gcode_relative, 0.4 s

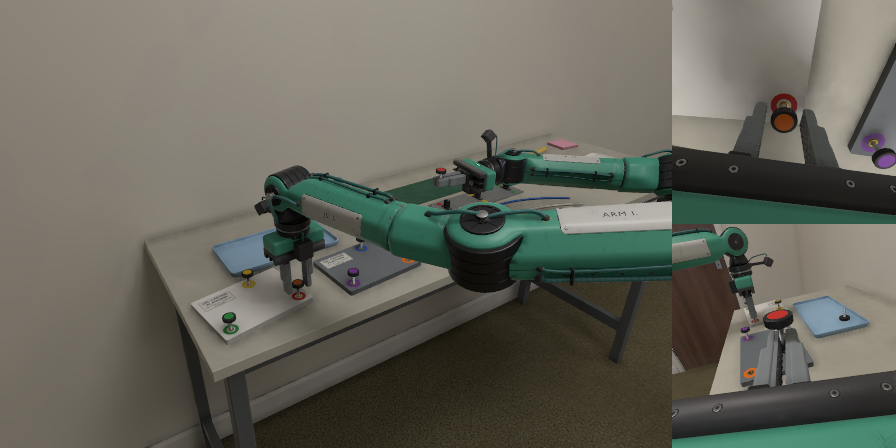R 750 244 147, 17 99 -1, 99 -17 0, 5. L 694 663 43, 0 -1 -100, 7 -100 1, 34. Camera -41 1001 590, 77 -45 -46, -52 -85 -3

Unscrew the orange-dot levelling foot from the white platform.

T1 G91 G1 X0.0 Y0.0 Z0.0 A0.0 B0.0 C0.0 S4.4
T2 G91 G1 X0.2 Y-0.9 Z-0.6 A-0.1 B-0.5 C-36.3 S38.7
